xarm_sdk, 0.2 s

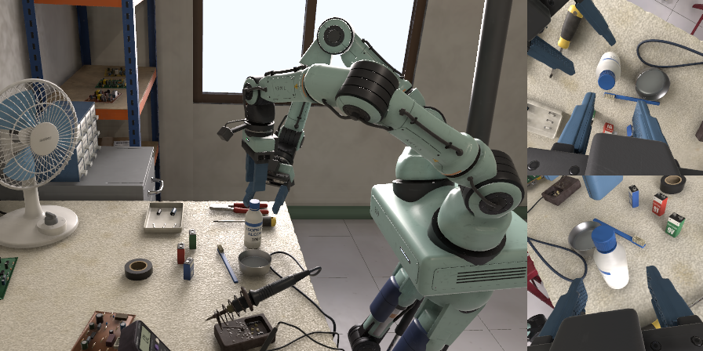R 384 -135 94, 41 71 -57, 87 -50 0, 72. L 409 -73 188, 1 0 -100, -24 97 0, 46. Camera 528 1019 686, -11 -91 -40, -99 10 5
right.set_servo_cartesian([383.9, -135.0, 94.4, 179.9, -55.0, 60.1])
right.set_gripper_position(652)
left.set_servo_cartesian([409.3, -72.6, 188.4, -179.9, 0.5, -166.0])
left.set_gripper_position(420)

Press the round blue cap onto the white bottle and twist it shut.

right.set_servo_cartesian([372.7, -171.1, 120.9, 180.0, -55.0, 60.1])
left.set_servo_cartesian([409.2, -39.1, 228.6, -180.0, 0.4, -166.0])
